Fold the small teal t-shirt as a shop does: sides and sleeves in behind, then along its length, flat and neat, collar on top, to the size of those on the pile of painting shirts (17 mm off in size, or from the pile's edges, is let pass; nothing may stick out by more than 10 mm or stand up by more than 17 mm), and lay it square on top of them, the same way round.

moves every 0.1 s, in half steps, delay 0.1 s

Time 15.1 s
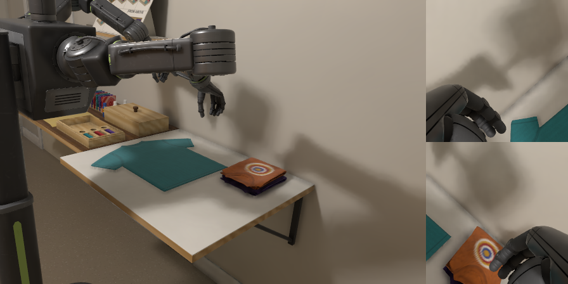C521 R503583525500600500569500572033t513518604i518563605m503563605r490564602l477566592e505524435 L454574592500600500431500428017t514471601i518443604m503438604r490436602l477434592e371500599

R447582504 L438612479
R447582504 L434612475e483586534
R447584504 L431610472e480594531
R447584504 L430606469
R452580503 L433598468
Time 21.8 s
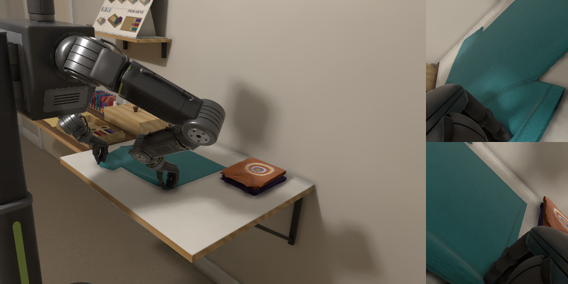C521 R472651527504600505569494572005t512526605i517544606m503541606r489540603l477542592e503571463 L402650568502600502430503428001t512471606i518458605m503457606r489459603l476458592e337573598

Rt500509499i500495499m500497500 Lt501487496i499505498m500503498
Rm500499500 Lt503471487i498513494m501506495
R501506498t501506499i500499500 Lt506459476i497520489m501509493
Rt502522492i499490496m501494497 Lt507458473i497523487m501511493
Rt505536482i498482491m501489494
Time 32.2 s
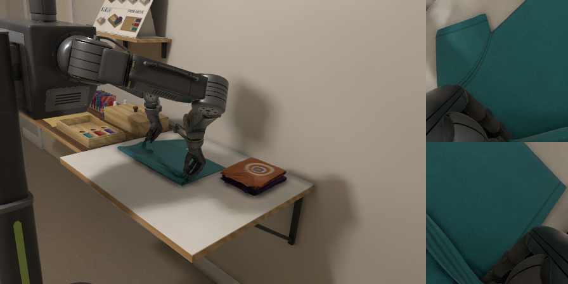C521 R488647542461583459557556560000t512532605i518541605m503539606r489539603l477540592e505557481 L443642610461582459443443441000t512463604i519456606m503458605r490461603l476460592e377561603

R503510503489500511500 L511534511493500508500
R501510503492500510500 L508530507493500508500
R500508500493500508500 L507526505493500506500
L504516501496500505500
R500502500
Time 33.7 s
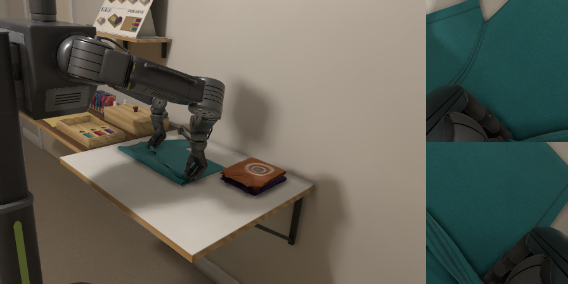C521 R489649543456577454553564556000t512532605i518541605m503539606r489539603l477540592e502560485 L446649612455577454447436445000t512463604i519456606m503458605r490461603l476460592e388567597

R501500503524500477500t502510495i499502499m500508499r500509500l498511501 L505504508524500477500t502495496i499501498m501495499r500491500l499488501
R501498503527500474500t500490500i500515500m500515500r500516501l499518500 L503500508527500474500t501514501i499487500m501485500r500484501l500483500
R501498503529500475500t500486501i500517501m500517500r500515500l500514500e510490480 L503498503528500472500t501518501i499486499m501485500r500483501
R501498503529500475500t500483501i500515499m500515500r500510499l501507499 L503496503528500472500t501519501i499485499m501486500r500490499
R503498503527500474500t500492501m500511500r500506499l501505499 L503498503526500471500t500509500i499487499m501489500r500495499l501495499e461490517
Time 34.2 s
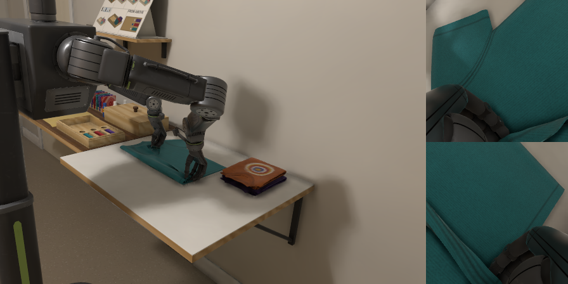C521 R490649544467588465561548563012t513527604i518552605m503552605r489553603l476556592e504558482 L447650614466588466439452437012t513473604i518449605m503448604r489446603l476444592e381566600

R502500505527500474500t500498500m500509500 L503500503525500473500t500502500i499490500m501492501
R501498503527500474500i500505501 L502498501527500474500m500494501
R500496500527500474500i500503501m500505501 L501496498525500473500t500493499i500498501m499498501r500501500l500501500
R498496499522500482500t500507499m500502501r500498500l500499500 L499496497519500479500t501483496i500506500m499503500
Rt501514497i500496499m500498500 Lt502474492i500514498m500508499
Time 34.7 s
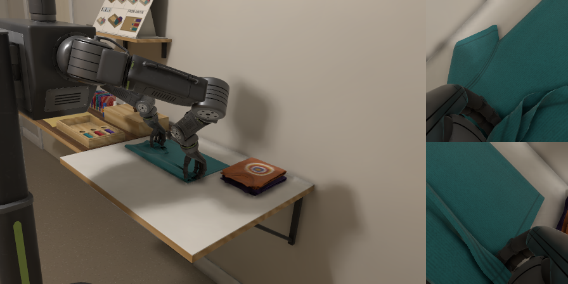C521 R491649545484597482567524570030t513520605i518562605m504563604r489559602l477561591e505559477 L449649616483597483433476430030t513479604i517437604m504437605r489442602l477440591e374565603

R498498499506500496500t502521494i500491498m500494499 Lt503474489i500515497m500509498
Rt502520493i500489498m500493499 Lt501487495i500509498r500503500l500503500
Rt501511496i500494499l500499500 Lt500499500i500505499m500503500r500504500l500504500
Rt500500501i500499500m500498500r500498500l500497500 Lt500503502i500503500m500501501r500504500l500504500
R499500497t499495503i500501501m500500501r500497500l500497500 Lt499505503i500502500r500503500l500503500
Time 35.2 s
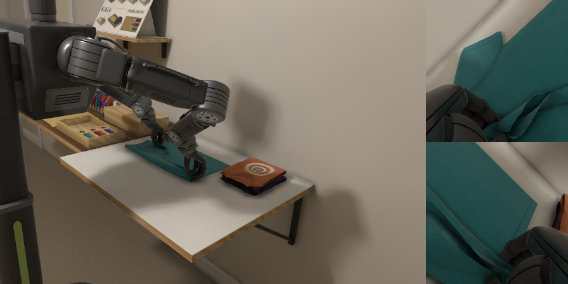C521 R492649546488598487568517571002t514541599i518554604m504557604r489557602l477559591e505560475 L449649616488598487432483429000t514459599i517446604m503446603r489445602l477443591e371565604

Rt499493503l500497500 Lt499506503i500501500r500503500l500503500
Rt499494503i500501501r500498500l500497500 Lt499506502
Rt499495502r500498500 Lt500505502i500499501r500502500
Rt500496501i500501500 Lt500504502i500498501m500499501
Rr500498500l500499500
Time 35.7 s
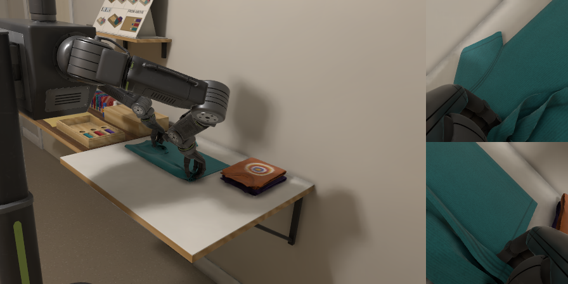C521 R492649545488598487568517571010t513533603i518555605m503557605r489554602l476555591e505560475 L449649616488598487432483429008t513467603i517447604m503446604r489449602l476448591e371565604

Lr500501500l500501500
Rt500498501 Lt500501500m500501500l500502500
Ri500501501 Lr500501500
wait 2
R500490500503500499500t500498500i500501500m500501501r500502500l500501500 L500490500503500499500t500502500i500499500m500499500r500498500l500498501
R503478503504500495500t500492501i500503500m500504501r500507500l500506501 L503478503505500498500t500508501i500495500m500494500r500492500l500492501
R506462507507500494500t500487500i500506499m500506500r500510500l500511500 L506462507506500496500t500513501i500492500m500491500r501491500l500489500
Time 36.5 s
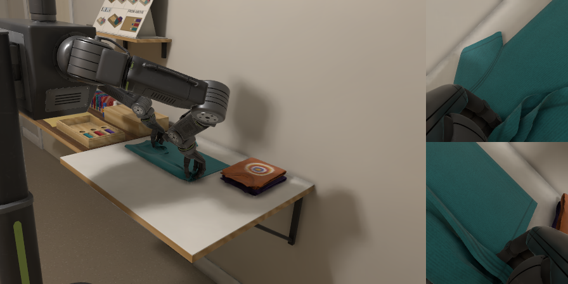C521 R492649545488599488568517571015t513529604i518557606m503557605r489552602l476554591e505560475 L449649616488598487432483429012t513471604i517446605m503446605r489451602l476449592e371565604

R509450510t500488500i500505500m500506500r500510500l500510500e507476498 L509452510507500494500t500512500i500492500m500492500r500488500l500491500
R512440513503500497500l501506500e510466497 L513442511t500508500l501492499
R515432516e510458502 L515434516
R516428519500500500500e510456502 L515428516497500501500
R518424520497500503500e509454505 L513424516496500505500l500499500
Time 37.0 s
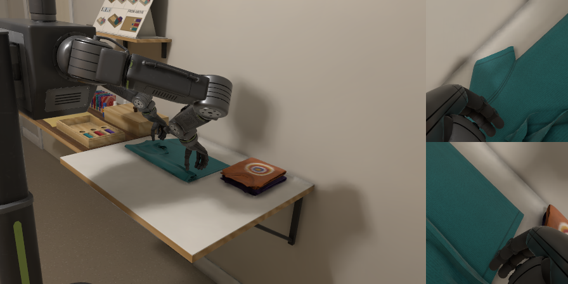C521 R494640548491599491569513572035t513516604i518563605m503564605r489564602l477566592e507555474 L451640618491599491431487429035t513485605i517436605m503437605r489437602l477435592e370561605

R518424520493500506500e508452507 L511424511493500506500
R517424517491500507500e506454507 L508424507493500508500
R514428514490500509500e504452512 L506426502490500509500
R512432513490500509500e503458510 L502430501490500509500
R511440511490500509500e502466507 L499438497490500509500
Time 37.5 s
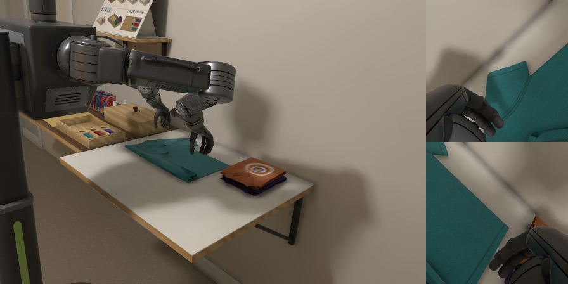C521 R497626551487598487568518571036t513515604i518563605m503564605r489564602l477566592e508546474 L453626620487598487432482429036t513485605i517436605m503437605r489436602l477434592e370554607

R509448510493500508500e500470511 L498446499490500509500
R506462507493500506500e500482506 L499462497
Re500488506 L499476497
hold
hold
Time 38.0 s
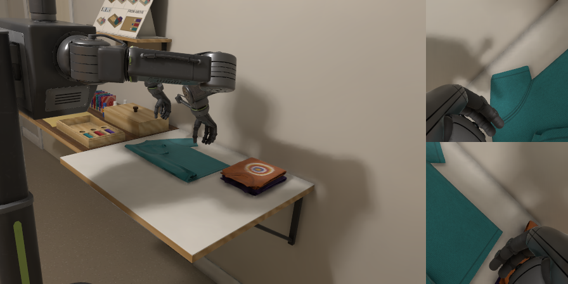C521 R499616553483597482567525570036t513515604i518563605m503564605r489564602l477566592e509541475 L453616620483597481433474430036t513485605i517436605m503437605r489436602l477434592e371549608

hold
hold
hold
B505501500
B515505500
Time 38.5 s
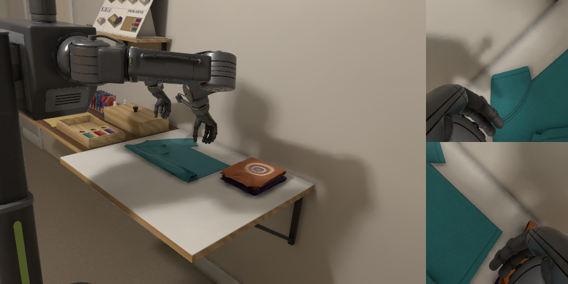C521 R499616553482597481567526570036t513515604i518563605m503564605r489564602l477566592e509540476 L453616620482597481433474430036t513485605i517436605m503437605r489436602l477434592e371549608

B527509501
B537512501
B542513502
B542514501
B537512501
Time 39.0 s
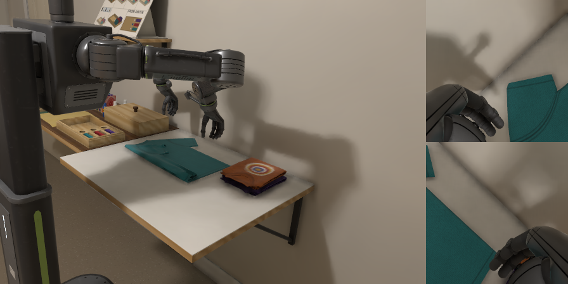C521 R507617570482597481567526570036t513515604i518563605m503564605r489564602l477566592e515541490 L461617637482596481433474430036t513485605i517436605m503437605r489436602l477434592e378549622

B527509501
L495494492 B514504501
hold
hold
hold
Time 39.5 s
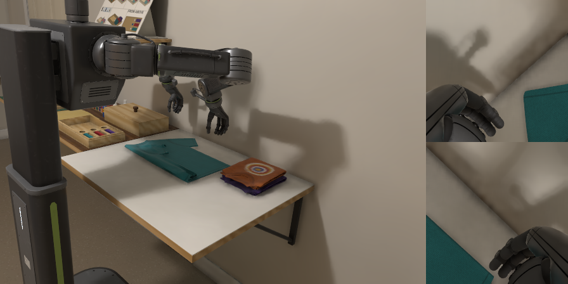C521 R511616579483597481567526570036t513515604i518563605m503564605r489564602l477566592e521540501 L464616645482597481433474430036t513485605i517436605m503437605r489436602l477434592e382548633

hold
hold
hold
hold
hold
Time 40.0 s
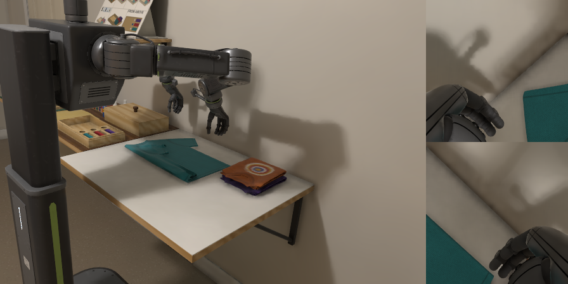C521 R511616579482597481567526570036t513515604i518563605m503564605r489564602l477566592e521540501 L465616646482597481434474430036t513485605i517436605m503437605r489436602l477434592e383549633

R505508498503500497500 L507508498503500497500
R513522500506500496500 L519522501506500496500
R522536504507500492500 L530536501507500492500
R528544504510500491500 L538544501511500489500
R533552504513500488500 L542550501513500488500
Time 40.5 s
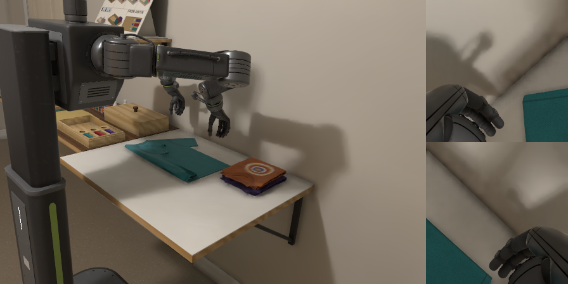C521 R513620579485598484567522571036t513515604i518563605m503564605r489564602l477566592e521542501 L467620646485597483433477429036t513485605i517436605m503437605r489436602l477434592e385550632

R533556502514500486500 L546554502514500486500
R535558503514500486500 L549558501514500486500
R535560503516500487500 L551558502516500485500
R535558505516500487500e493540502 L549558501516502487500
R535554505516502487500e492536503 L546554502516502487500
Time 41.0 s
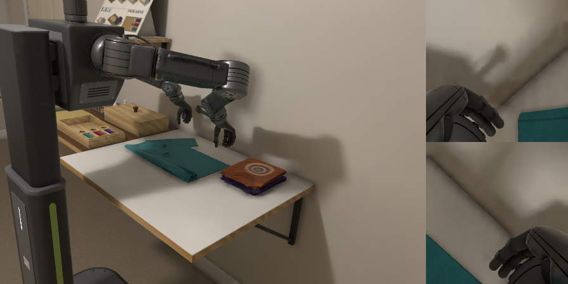C521 R520631581493599493569510572036t513515604i518563605m503564605r489564602l477566592e520549500 L477631647493599492432489428036t513485605i517436605m503437605r489436602l477434592e392557629

R528548504513502488500 L540548500513500488500
R525540503510500491500 L534540500511500489500
R516526502507500494500 L522528500507500492500
R508514501504500495500
hold
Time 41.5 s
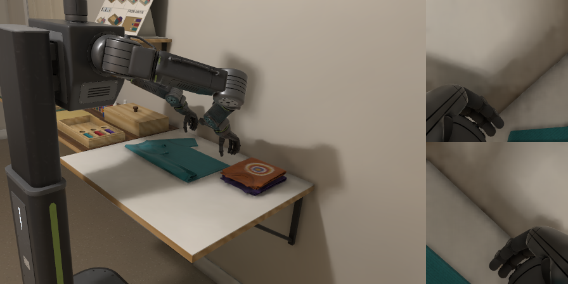C521 R526639582499600500569501572036t513515604i518563605m503564605r489564602l477566592e519555500 L485639647499600499431499428036t513485605i517436605m503437605r489436602l477434592e399564623

hold
hold
hold
R499504497 L498504499
R499512497 L498512499
R501522498 L497520501
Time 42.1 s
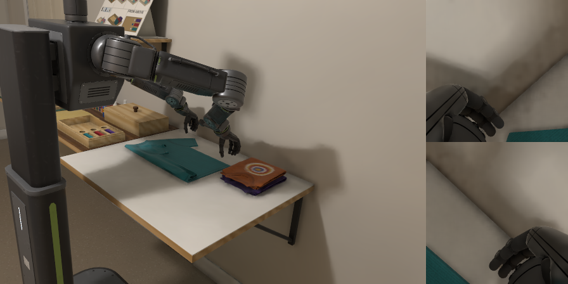C521 R526640582500600500569500572036t513515604i518563605m503564605r489564602l477566592e519556501 L485640648500600500431500428036t513485605i517436605m503437605r489436602l477434592e399565623

R500528500 L497526501
R500532500 L499530502
R500534500 L499534502
R500532500 L499534502
R501532498 L499532502e520514482
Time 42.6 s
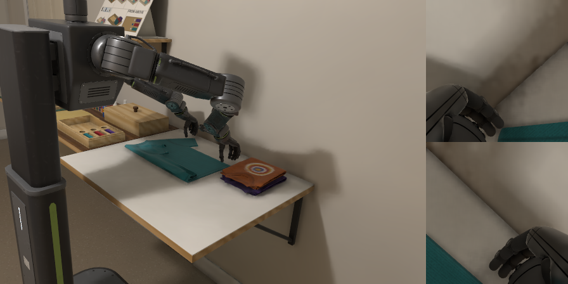C521 R527646582500600500569500572036t513515604i518563605m503564605r489564602l477566592e517559502 L485646648500600500431500428036t513485605i517436605m503437605r489436602l477434592e401568621

R501530498 L497528501
R501524498 L497524501
R498516499 L497516501
L498508499
hold
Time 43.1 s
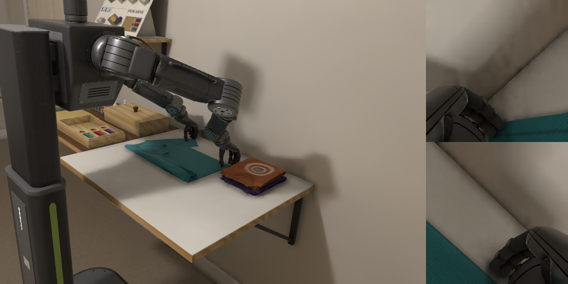C521 R527651582500600500569500572036t513515604i518563605m503564605r489564602l477566592e516563503 L485651649500600500431500428036t513485605i517437605m503437605r489436602l477434592e404570618

hold
hold
R497504497t500505500i500494500m500495500r500495500l500497500 L495504496t500495500i501504500m500504500r500505500l500505500
R496502494 L493502495
R493502491i500494500m500495500r500495500l500497500 L490504492t500495500i500504500m500504500r500505500l500505500
R493504491t500505500i500494500m500495500r500495500l500497500 L490504492t500495500i500504500m500504500r500505500l500505500
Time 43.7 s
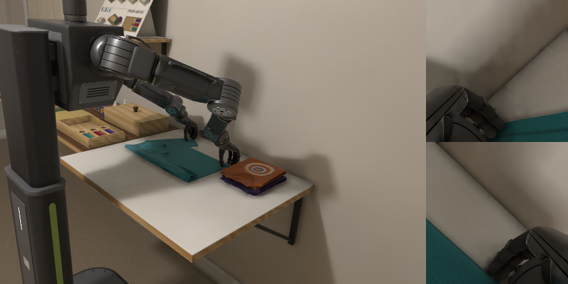C521 R527651582500600500569500572030t512517604i518559606m503560605r489560602l477564592e516563503 L485651648500600500431500428031t512483605i518439605m503439605r489440602l477438592e404571618

R493504491i500494500m500495500r500495500l500497500 L491504490t500495500i500504500m500504500r500505500l500505500
R492504493t500504500i500494500m500495500r500495500l500496500 L490504492t500495500i500504500m500504500r500505500l500505500
R492504493t500504500i500494500m500495500r500495500l500496500 L490504492t500495500i500504500m500504500r500505500l500505500
R492504493i500494500m500495500r500495500l500495500 L490504492t500496500i500504500m500504500r500506500l500505500
R493502491t500503501i500493500m500495500r500495500l500495500e501500498 L490504492t500496500i500504500m500504500r500506500l500505500
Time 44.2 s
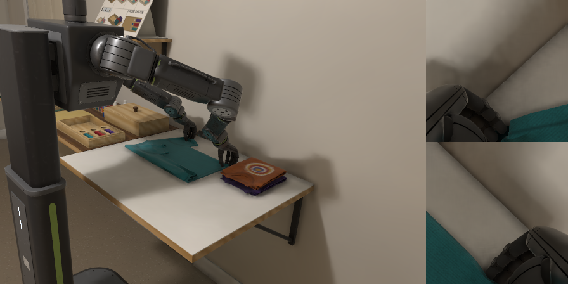C521 R525651581500600500569500572016t512523604i518550606m503553605r489553602l477558592e516563502 L484651647500600500431500428018t512476605i518444605m503445605r489447602l477446592e402571619

R493502491t500503501i500493500m500494500r500495500l500494500e502496501 L490504492t500495500i500504500m500504500r500506500l500505500
Rt500503501i500493499m500494500r500495500l500494500 Lt500496500i500504500m500504500r500506500l500505500
Rt500505500i500493498m500494500r500495500l500494500 Lt500496500i500504500m500504500r500506500l500505500
Rt500505500m500494499r500495500l500494500 Lt500496500i500504500m500504500r500506500l500505500
Rt500506499m500493499r500494500l500494499 Lt500495500i500504500m500504500r500505499l500505500
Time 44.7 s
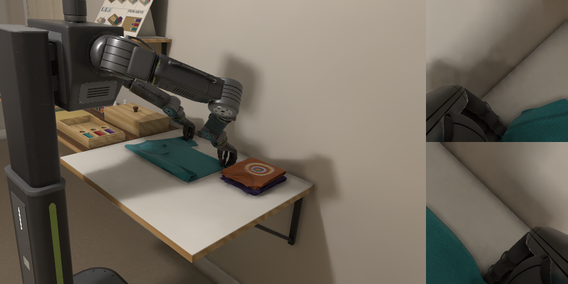C521 R524651579500600500569500572002t512529605i519543606m503545606r489545602l477549592e516563501 L483651646500600500431500428006t513469605i518451605m503451605r489457603l476454592e400571620

Rt501510497i498492497m500496498r500494500l500492499 Lt500495500i500504500m500504500l501505500
Rt503526489i497484493m501491495 Lt500494500i500504500m500505500
Rt506538477i496477487m501487492 Lt500493499i500505500m500505500
Rt507541474i496475485m501486492 Lt500497499i500506500m500506500
Li500507498m500502499
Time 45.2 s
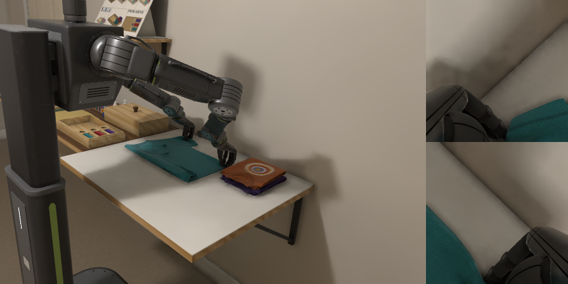C521 R524651579500600500569500572000t512531605i518542605m504543606r489538602l476540591e516563501 L483650646500600500431500428000t512467606i518454606m503456606r489461602l477460592e400571620

Lt501488496i499506498m500503498
Lt503470488i498513494m501507496
Lt506457477i497520490m501512494
Lt507454471i497523487m501513493
Lt507454471m501514492
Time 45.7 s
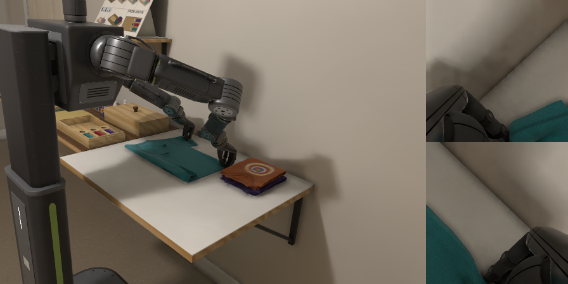C521 R524651579500600500569500572000t513532604i518542606m504543606r489538602l476540591e516563501 L483650646500600500431500428000t512466606i520458605m504457606r489461602l477460592e400571620

Li496524487
hold
hold
Li497525486
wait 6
R498500499 L496496500501500498500
R499498497503500499500 L496488499503500499500
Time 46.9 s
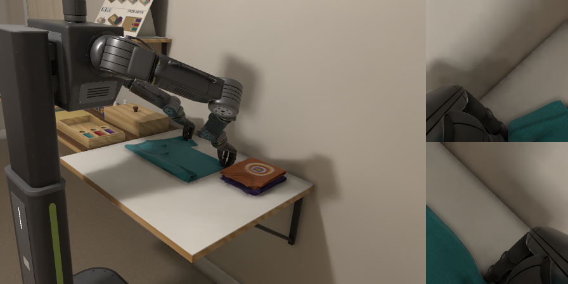C521 R524651579500600500569499572000t513532604i518542606m504543606r489538602l476540591e516563501 L483650646500600500431500428000t511464605i518456606m502457606r489461602l477460592e400571620

R497494497503500497500 L494478498503500497500
R497490497 L495468496503500497500
R495486496504500495500 L492462493504500495500
R493484495506500496500 L489460489504500495500
R494482493507500494500 L485460488506500496500
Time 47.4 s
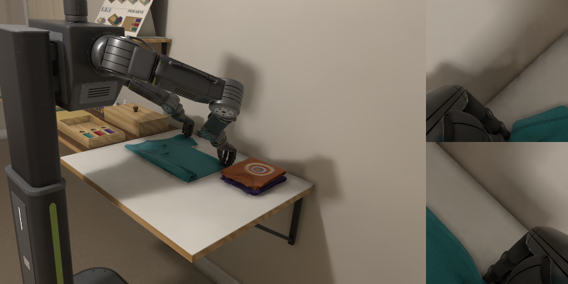C521 R524649579502600502569497572000t513532604i518542606m504543607r489538602l476540591e517563500 L482646645502600502431503428000t511463605i518455606m502457606r489461602l477460592e397569622

R492482493 L484460485506500496500e477482517
R493482491507500494500 L482458480507500494500e474480518
R491482490 L478456479
R489482489507500494500 L474456473505500493500
R487482489507500494500 L471456470505500493500
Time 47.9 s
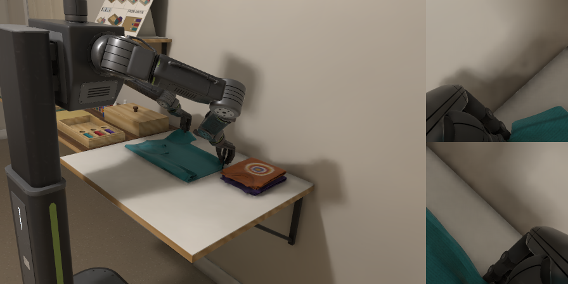C521 R523646578505600506569492572000t513532604i519542606m504544607r489538602l476540591e517562497 L479638642506600506431508428000t511463605i518455606m502457606r489461602l477460592e391565626

R486484486507500494500 L466458466507500494500
R484484485507500494500 L463460462507500494500
R483484483507500494500 L460462459507500494500
R482486480507500492500 L457466456507500494500
R482486480507500492500 L454470453507500494500e460494509
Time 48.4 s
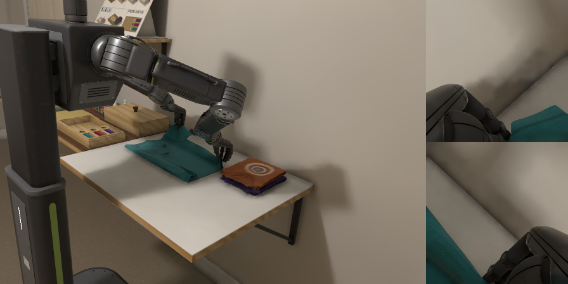C521 R521643576510599510569486571000t513532604i519542606m504544607r489538602l476540591e518562493 L473630636510599511432515429000t511463605i518455606m502457606r489461602l477460592e383563629

R480488480507500492500 L451474449507500494500e461496507
R480490480507500494500 L450478447507500494500e462500505
R480492480507500494500 L451484449507500494500e465504502
R484494485 L463490462504500495500
R490496492503500497500
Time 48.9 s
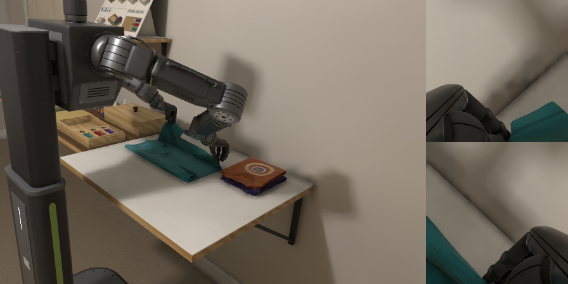C521 R517641572514598515568479570000t513532604i519542606m504544607r489538602l476540591e518563488 L464626626514598515432521429000t511463605i518455606m502457606r489461602l477460592e375563630

R495498496
hold
hold
hold
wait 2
R492498493503500499500 L483500483503500497500
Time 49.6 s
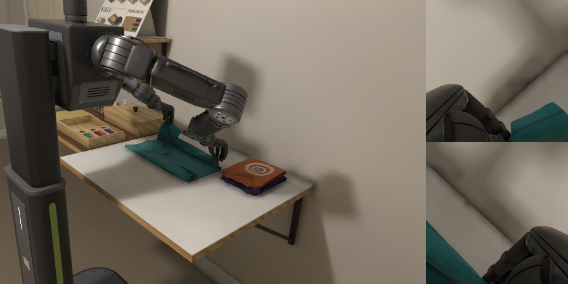C521 R517641571515598516568478570000t513532604i519542606m504544607r489538602l476540591e518564487 L462625625515598515432522430000t511463605i518455606m502457606r489461602l477460592e373563630

R488498487504500495500 L468500466504500495500
R482498480507500494500 L454502453507500494500
R480498480507500492500 L450506447507500494500
R480500480507500492500 L449512449507500494500e478520492
R479502481507500494500 L453518450507500494500e480522490
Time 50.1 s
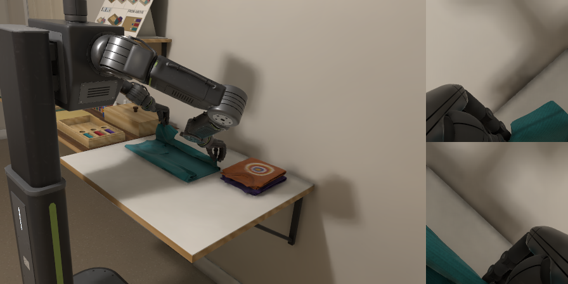C521 R515641569518597518567474570000t513532604i519542606m504544607r489538602l476540591e517565485 L457625619518597518433525430000t511463605i518455606m502457606r489461602l477460592e369566629

R483504483507500494500 L456522453507500494500e485522490
R483506483507500494500 L459524457507500494500
R485508484507500494500 L462528460507500494500
R487510484507500494500e495510496 L464532465507500494500
R486512486507500494500 L469536469507500494500
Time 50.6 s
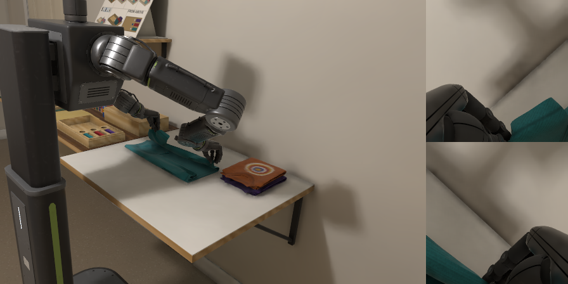C521 R512641566522595522566469568000t513532604i519542606m504544607r489538602l476540591e516567483 L449630611522595523434531432000t511463605i518455606m502457606r489461602l477460592e365570627

R487512489507500494500 L472538472507500494500e481540478
R489512489507500494500 L477538476507500494500e479542475
R490512492507500494500 L481536478507500494500e482540474
R492512493507500494500 L483536483507500494500e486534475
R494512493 L487536484e487532478
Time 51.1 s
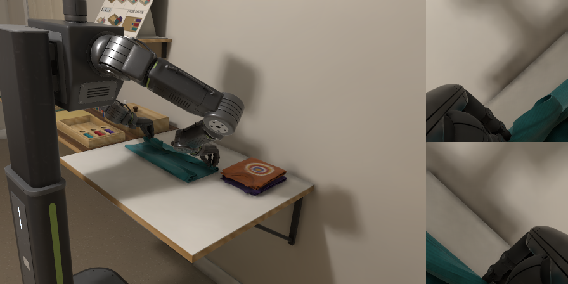C521 R510644564525593526565463567000t513532604i519542606m504544607r489538602l476540591e515570482 L444637606525593527436537433000t511463605i518455606m502457606r489461602l477460592e362578623

R496512494506500496500 L490536488504500495500e487530478
R496512494504500495500 L491534490504500495500e487530478
R497510497504500495500 L494530493504500495500e489526479
R497510497503500497500 L495526496e488522481
R498506499503500497500 L496518499503500497500
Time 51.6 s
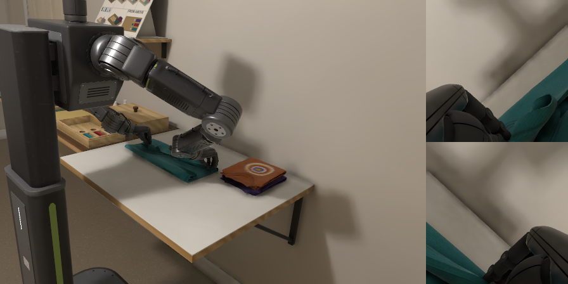C521 R509646563528591529563459566000t513532604i519542606m504544607r489538602l476540591e514572482 L442644603528591529437541434000t511463605i518455606m502457606r489461602l477460592e360583619

hold
hold
hold
hold
R498498499497500503500t506538476i496475486r500501500 L500498500497500503500t508458473
R500498500493500506500t504528485i497485492m500494495r500507501l498506502 L500498500494500504500t505471484i498516492m502506495r500494501l498495501e494500500
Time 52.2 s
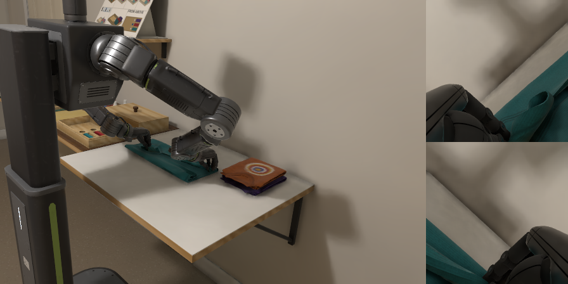C521 R509647563530590531563457565000t513532604i519542606m504544607r489538602l476540591e513573482 L442646603529591531437542435000t511463605i518455606m502457606r489461602l477460592e359585617

R500496500493500508500t501503497i499504499m499509498r499515501l498515502 L500498500493500508500t502496497i499497499m501490500r498483502l497484502e490502498
R500498500492500510500t500485501i500519500m499516500r500522500l500523500 L500498500490500509500t501521500i499484500m501484500r499477501l499479501
R500496500490500509500t500481501i499519500m500513499r500520500 L500498500490500509500t501525499i499482499m500481499r501485500l501480499e491502496
R500496500490500509500t500481501i499517499m500513500r501511499 L500496500490500509500t501523500i500484499r502492499l502489498
R500496500491500507500t500492500i499507500m500507500r501505499l502505499 L500496500491500507500t500509499i500494499m500494499r501495499l502495499e489504496
